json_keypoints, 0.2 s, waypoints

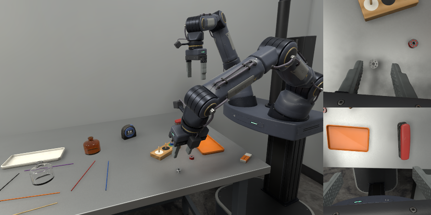R 443 -55 300, 0 0 -100, 0 -100 0, 110. L 662 201 83, 3 -46 -89, -100 -2 -3, 44. Camera 937 731 410, -36 -90 -27, -92 38 -6
{"right": {"points": [442.8, -54.8, 419.9, 442.7, 10.1, 299.9, 442.5, -119.9, 300.0]}, "left": {"points": [658.3, 256.9, 189.7, 630.4, 200.7, 82.6, 694.1, 202.0, 84.3]}}

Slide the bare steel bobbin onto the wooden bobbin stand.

{"right": {"points": [442.5, -54.9, 420.0, 442.5, 10.1, 300.0, 442.3, -119.9, 300.0]}, "left": {"points": [666.0, 250.0, 162.6, 639.2, 189.8, 57.3, 702.8, 195.3, 57.4]}}
